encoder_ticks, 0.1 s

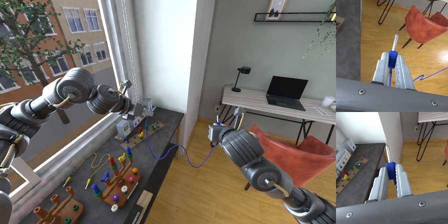R joints 51 18 -56 127 14 -98 -139, 590 -80 484, 90 12 -43, 14 -99 0, 15. L joints 79 51 -55 122 -72 -20 -49, 590 218 502, 65 -43 -62, -41 -89 19, 14. Torso joints 890. Base. Camera 137 21 844, 80 19 -57, 24 -97 0
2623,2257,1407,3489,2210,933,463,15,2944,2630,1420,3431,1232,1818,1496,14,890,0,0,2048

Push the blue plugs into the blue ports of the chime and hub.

2624,2258,1405,3490,2209,932,465,0,2944,2630,1420,3432,1232,1817,1498,0,890,0,0,1965
